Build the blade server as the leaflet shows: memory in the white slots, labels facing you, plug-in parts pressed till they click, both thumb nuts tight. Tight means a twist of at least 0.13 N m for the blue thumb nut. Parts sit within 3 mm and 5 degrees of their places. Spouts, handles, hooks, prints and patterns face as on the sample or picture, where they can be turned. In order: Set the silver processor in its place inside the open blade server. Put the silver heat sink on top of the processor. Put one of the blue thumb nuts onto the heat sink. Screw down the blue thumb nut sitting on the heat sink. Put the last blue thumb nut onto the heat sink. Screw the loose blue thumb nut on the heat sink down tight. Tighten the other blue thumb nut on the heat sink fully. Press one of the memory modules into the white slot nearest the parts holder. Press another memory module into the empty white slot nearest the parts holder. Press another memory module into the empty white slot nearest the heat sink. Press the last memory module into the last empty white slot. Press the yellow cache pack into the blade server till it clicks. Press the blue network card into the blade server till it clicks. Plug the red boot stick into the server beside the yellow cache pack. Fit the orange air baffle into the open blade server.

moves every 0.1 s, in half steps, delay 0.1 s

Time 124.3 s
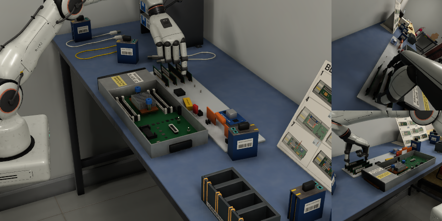C530 R498716718506600502542500409077t521499676i521633678m509562605r486557594l470556585e411636665

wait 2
Rt500504500i500496500
Rt500506500i500494500
Rt500506500i500494500
Rt500507501i500493501l500500499
Rt501515501i501485501m500500496r500501496l500500497
Rt501523501i502477501r500500496l501500496
Rt501524500i502476500m500500495r500500496l501501496
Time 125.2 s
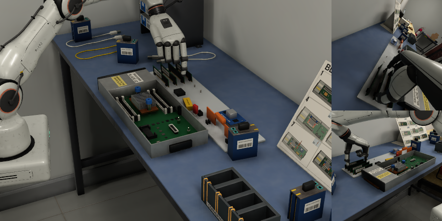C530 R498716718506600502542500409072t521502676i521630678m509562603r486558591l470556583e411636665

Rm500500495r500500496l501501496
Rr500500496l501501496
Rm500500496r500501496l500501497
Rm500500496r500501496l500501497
hold
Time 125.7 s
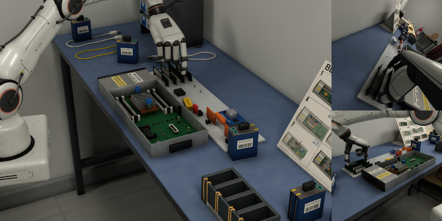C530 R498716718506600502542500409072t521503677i521630678m509562595r486558584l470558576e411636665

R498496498m500500496r500501496l500501497
R498486498
R500468498m500501497r499501497l500501498
R499454496
R496452493500492500500m500502498r499502499l500501499
